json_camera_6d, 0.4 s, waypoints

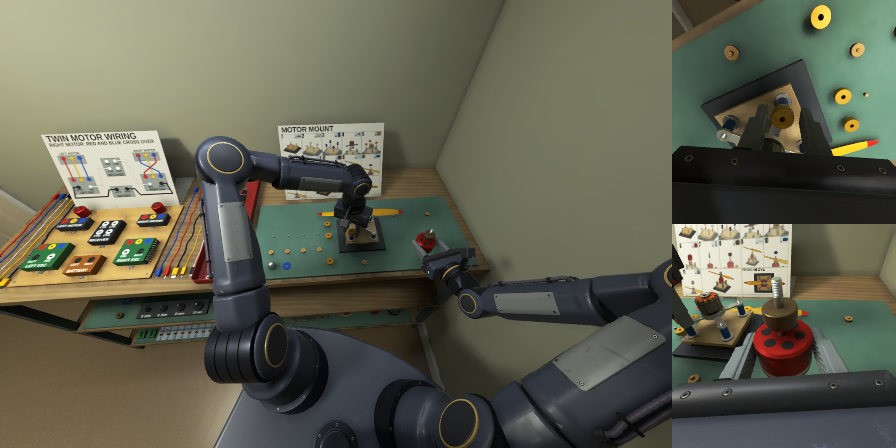R 277 56 698, -26 -57 78, 96 -21 17, 57. L 53 24 767, 0 62 79, -91 -33 26, 34. Base. Head 20 52. Camera 715, 0 -62 -79
{"right": {"position": [0.277, 0.056, 0.698], "rotation": [-0.071, -0.794, -0.603, 0.962, -0.214, 0.169], "gripper": 0.057}, "left": {"position": [0.053, 0.024, 0.767], "rotation": [-0.419, 0.713, -0.562, -0.908, -0.329, 0.260], "gripper": 0.034}, "base": [0.000, 0.000, 0.000], "head": [0.352, 0.901]}

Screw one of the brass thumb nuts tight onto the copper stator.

{"right": {"position": [0.277, 0.056, 0.697], "rotation": [-0.071, -0.793, -0.605, 0.962, -0.215, 0.169], "gripper": 0.047}, "left": {"position": [0.050, 0.005, 0.745], "rotation": [-0.248, 0.760, -0.601, -0.969, -0.194, 0.154], "gripper": 0.034}, "base": [0.000, 0.000, 0.000], "head": [0.350, 0.901]}
